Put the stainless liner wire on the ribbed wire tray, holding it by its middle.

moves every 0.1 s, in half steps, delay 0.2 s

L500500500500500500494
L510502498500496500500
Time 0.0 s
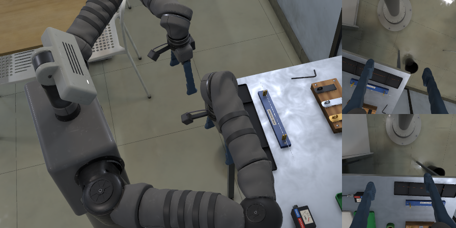C553 R511789428500600500461500592124e527737347 L485784491500600500461500592124e438732559

L526508495500488500482
L548516491500478500500
L566522487500468500486
L583526485500460500500
L593528483500456500488
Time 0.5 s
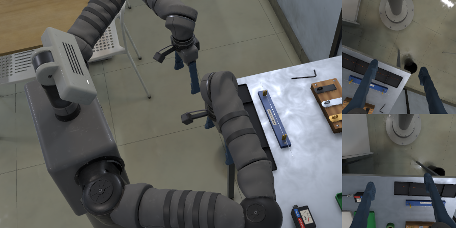C553 R511789428500600500461500592124e527737347 L492787490499600500450500586092e442733556

L597530483499454498500
L598532481501454497487
L599532482501452497500
L601532482501452497487
L601532482499452498500
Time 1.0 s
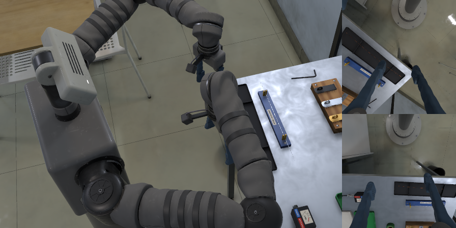C553 R511789428500600500461500592124e527737347 L512793486499600500424499565062e455737547

L601530482499452498487e558530441
L601530482501452497500
L598532481501452497488
L598532481501452497500
L599532482501454497500
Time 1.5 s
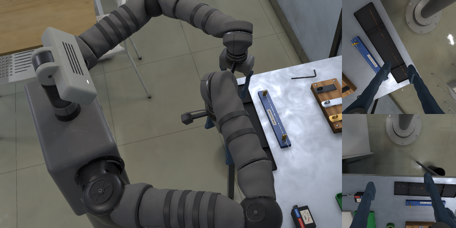C553 R511789428500600500461500592124e527737347 L533799482499600500407499536030e467742535

L601532482501454497500
L599536482501452497500
L596542481501452497500
L593550483501452497500
L578556485501456497500
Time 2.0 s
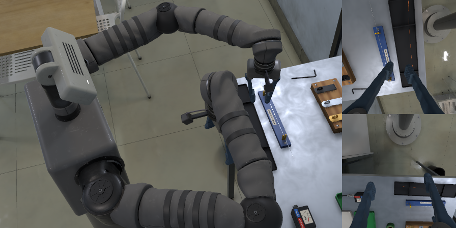C553 R511789428500600500461500592124e527737347 L551806479499600500400499507030e477746517

L558562489501460497500
L536560493501470497500
L518552497501480497500
L509536501
hold
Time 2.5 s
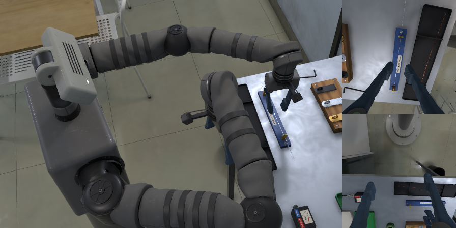C553 R511789428500600500461500592124e527737347 L562818477499600500402499480030e483753501

L503506501499500498500
hold
hold
L499504498500500500488
L499518498
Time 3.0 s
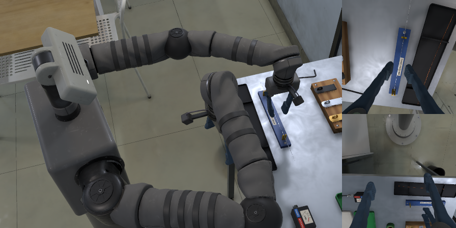C553 R511789428500600500461500592124e527737347 L563820477500600500402500480030e483754501

L497534499
L498550501
L498556501
L500548500
L499536498
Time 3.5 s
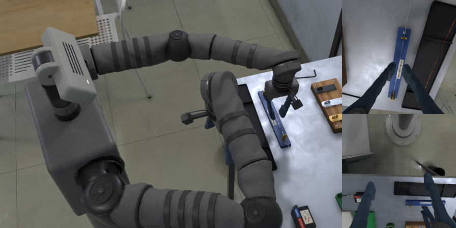C553 R511789428500600500461500592124e527737347 L562827477499600500402499479018e483758501

hold
L500508500
hold
L500502500500500500482
hold
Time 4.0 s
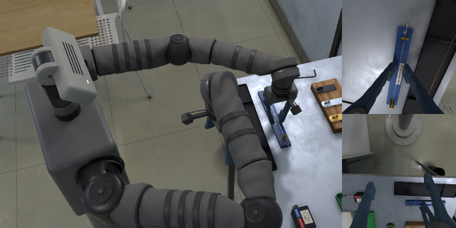C553 R511789428500600500461500592124e527737347 L562831477500600500402500479018e483761501

hold
hold
hold
hold
hold
hold
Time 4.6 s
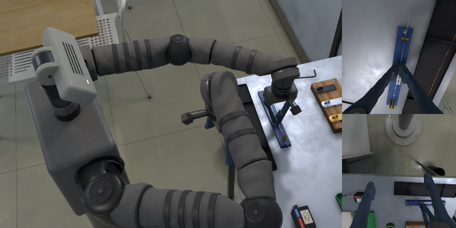C553 R511789428500600500461500592124e527737347 L562831477500600500402500479000e483761501

hold
L500490500
L500478500
L498458501e498484512
L492446501
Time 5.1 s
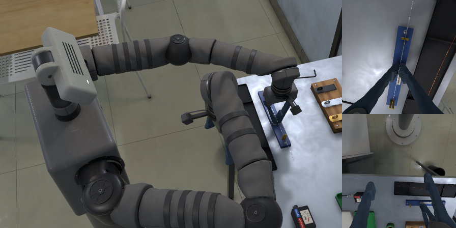C553 R511789428500600500461500592124e527737347 L562831477500600500402500479000e483760501

L473448498500502500500
L450460499500502500500
L428478498
L417490498500502500500
L416504496
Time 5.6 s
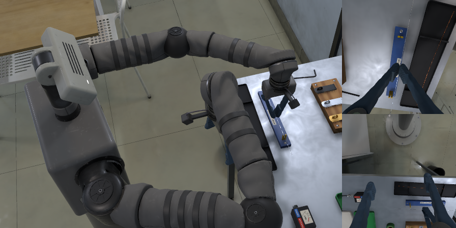C553 R511789428500600500461500592124e527737347 L557822477500600500402500480000e480757512

L422520496499504503500
L443538498
L467552499
L487552499
L496544500
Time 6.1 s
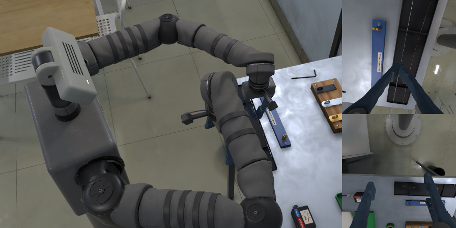C553 R511789428500600500461500592124e527737347 L542824476500600500402501482000e474760524

hold
L500514500
L500504500e498510501
hold
hold
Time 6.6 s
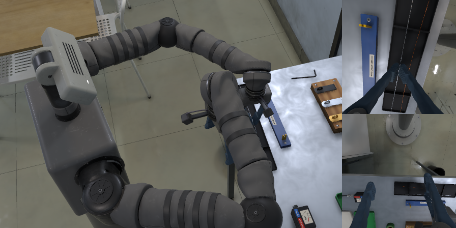C553 R511789428500600500461500592124e527737347 L542831476500600500402500482000e474764524

hold
hold
L500514500
L500524500
L500530500
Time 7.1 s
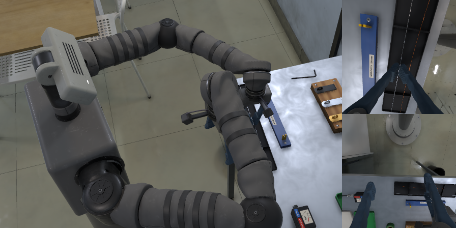C553 R511789428500600500461500592124e527737347 L542831476500600500402500482000e473765524

L500522500500500500513
hold
L500506500
hold
hold
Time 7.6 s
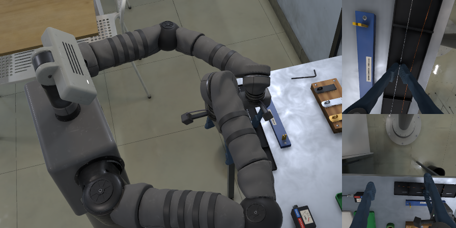C553 R511789428500600500461500592124e527737347 L541836476499600500402499482013e473767524

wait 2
L500482500
L500462500500500500540
L500432500499500498540
L500410500500500500540
L501390502500500500540
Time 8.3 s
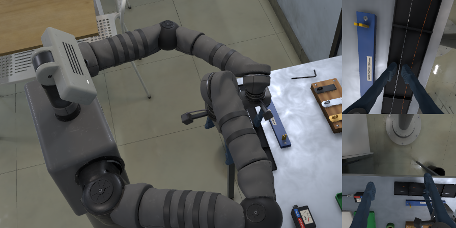C553 R511789428500600500461500592124e527737347 L541832476499600500402499482013e474764524

L500380500500500500540e504428500
L500388500500500500540e501434497
L499406498500500500540e502444495
L499440498501500502540e502462495
L499470498501502502540
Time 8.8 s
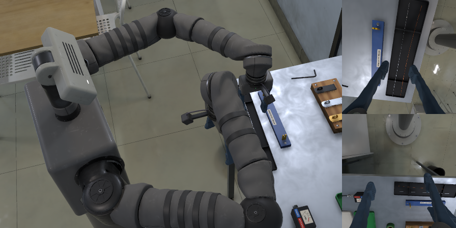C553 R511789428500600500461500592124e527737347 L542809476500600500402500482053e474751525

L498492501501500502540
L501498502500500500533
hold
hold
L500500500
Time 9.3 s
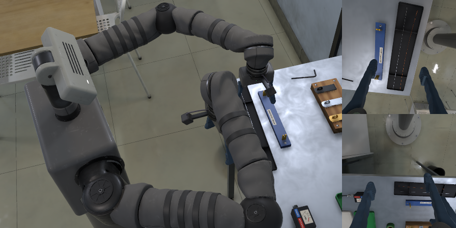C553 R511789428500600500461500592124e527737347 L541805476500600500402500482123e474748524

hold
hold
hold
hold
hold
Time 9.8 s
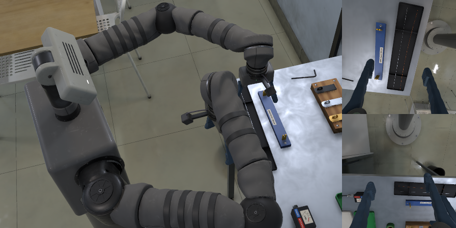C553 R511789428500600500461500592124e527737347 L541805476500600500402500482123e474748525

hold
hold
hold
hold
hold
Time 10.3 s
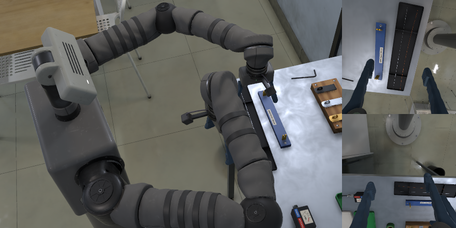C553 R511789428500600500461500592124e527737347 L541805476500600500402500482123e474748525

done
